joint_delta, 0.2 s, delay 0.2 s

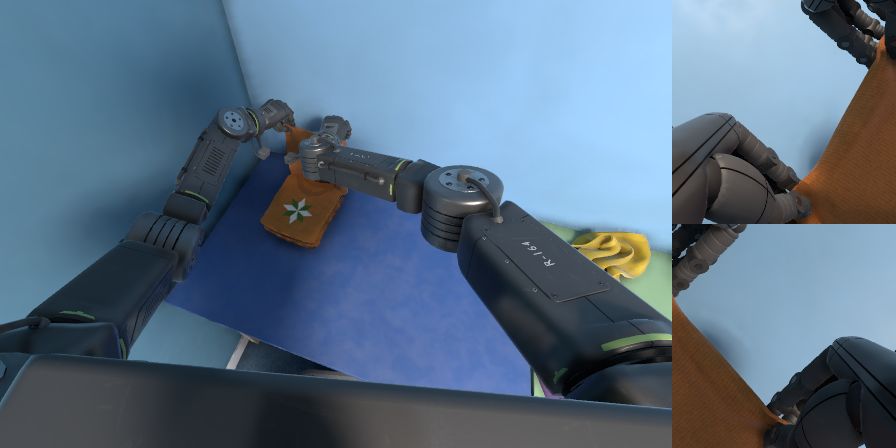R joints 70 -8 -99 46 3 -63 93, 705 55 1004, 53 -17 -83, 84 -4 54, 2, tips 9 29 104, 18 43 106, 2 44 108, -11 40 103, -23 40 92. L joints 46 16 -19 52 72 -36 -64, 745 181 1004, 53 -17 -83, -62 59 -52, 0, tips 16 -31 105, 18 -45 106, 4 -42 107, -11 -38 102, -23 -40 92. Torso joints 840. Base. Head 4 57. Camera 125 7 1497, 54 4 -84, 8 -100 0

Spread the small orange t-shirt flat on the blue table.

R468518536562463458482498t509539477i497476487m502485491r501493497l500500500 L449530496579470492557500t502462477i496527485m500513492r500500500l500500500
